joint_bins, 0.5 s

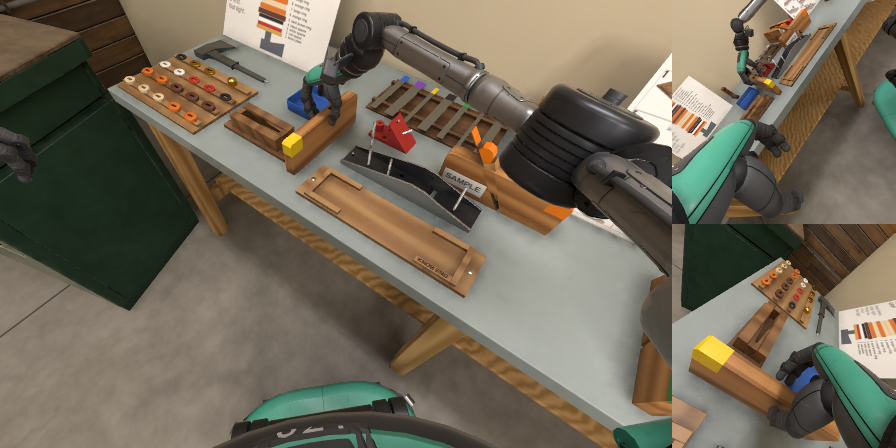R joints 80 16 -70 46 81 -53 -23, 695 -68 862, 1 -1 -100, 71 71 0, 35, tips 15 22 124, 24 72 126, 6 72 125, -10 40 66, -21 39 59. L joints 40 72 -17 88 107 -88 -63, 467 401 969, 1 0 -100, -34 94 0, 51, tips 15 -14 124, 23 -79 125, 6 -80 125, -10 -40 66, -21 -39 59. Torso joints 237. Base. Camera 133 -11 1276, 55 -9 -83, -14 -99 2

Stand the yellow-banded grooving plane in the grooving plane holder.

128 128 128 128 128 128 128 45 128 134 129 128 120 128 128 120 128 128 128 128 128 128 128 128 128 128 128 128 128 128 135 128 128 128 128 128 128 128 128 128 128 128 128 128 128 128 128 128 128 128
